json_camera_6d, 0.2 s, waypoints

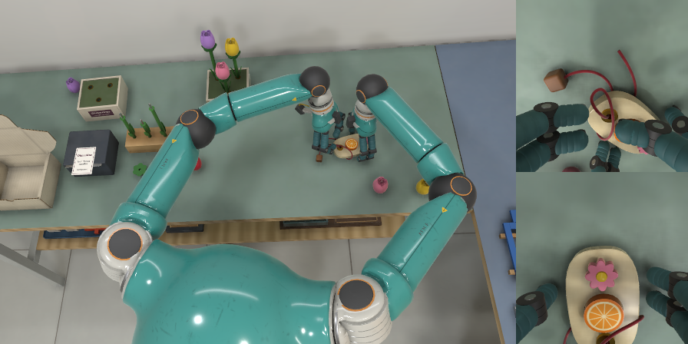R 277 -82 1297, 5 47 88, 25 85 -46, 77, tips 0 -48 146, 12 47 147, -12 47 147. L 205 -81 1274, 31 55 77, 53 -78 34, 20, tips 0 19 129, 12 -18 131, -12 -18 131. Base. Camera 1908, -9 -45 -89
{"right": {"position": [0.277, -0.082, 1.297], "rotation": [0.967, -0.242, 0.074, 0.248, 0.850, -0.465], "gripper": 0.077, "thumb": [0.000, -0.048, 0.146], "index": [0.012, 0.047, 0.147], "middle": [-0.012, 0.047, 0.147]}, "left": {"position": [0.205, -0.081, 1.274], "rotation": [-0.788, -0.305, 0.535, 0.531, -0.776, 0.339], "gripper": 0.020, "thumb": [0.000, 0.019, 0.129], "index": [0.012, -0.018, 0.131], "middle": [-0.012, -0.018, 0.131]}, "base": [0.000, 0.000, 0.000]}

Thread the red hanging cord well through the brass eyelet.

{"right": {"position": [0.278, -0.086, 1.290], "rotation": [0.967, -0.243, 0.074, 0.249, 0.850, -0.465], "gripper": 0.079, "thumb": [0.000, -0.049, 0.145], "index": [0.012, 0.047, 0.147], "middle": [-0.012, 0.047, 0.147]}, "left": {"position": [0.201, -0.084, 1.268], "rotation": [-0.789, -0.309, 0.531, 0.531, -0.777, 0.338], "gripper": 0.020, "thumb": [0.000, 0.019, 0.129], "index": [0.012, -0.018, 0.131], "middle": [-0.012, -0.018, 0.131]}, "base": [0.000, 0.000, 0.000]}
